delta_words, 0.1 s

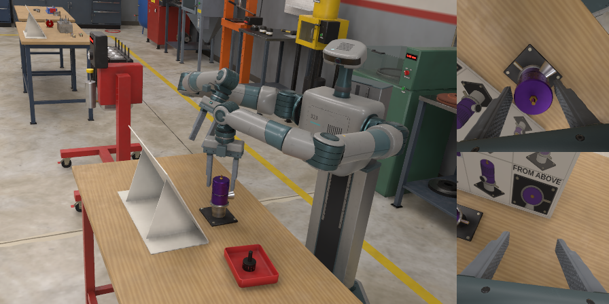R -57 656 1666, -35 90 -26, -59 0 81, 80. L 35 725 1448, 0 100 0, 98 0 -21, 72. Base. Camera 850, 3 38 92, 100 -8 0

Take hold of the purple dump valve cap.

R right 0 L up 1 ccw 38 B500500500
